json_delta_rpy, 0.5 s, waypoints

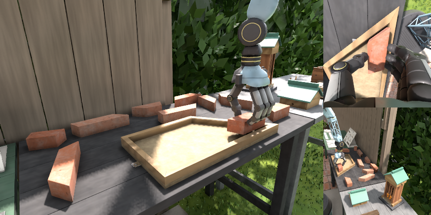R 266 -353 90, -3 1 -100, -66 75 3, 48, tips 0 -37 176, 30 34 178, 0 34 178, -30 34 178. Base. Camera 471 365 363, 13 -94 -33, -99 -13 -4

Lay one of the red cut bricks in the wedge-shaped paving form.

{"arm": {"position": {"x": -2.3, "y": -0.7, "z": -17.8}, "rotation": {"roll": -0.2, "pitch": 0.0, "yaw": 0.0}, "grip": 0.21, "thumb": {"thumb_x": 0.0, "thumb_y": 32.2, "thumb_z": -11.8}, "index": {"index_x": 0.0, "index_y": -17.3, "index_z": -4.2}, "middle": {"middle_x": 0.0, "middle_y": -17.8, "middle_z": -4.8}, "ring": {"ring_x": 0.0, "ring_y": -17.7, "ring_z": -4.8}}, "base": {"forward": 0.1, "left": 0.0, "turn_left": 0.0}}
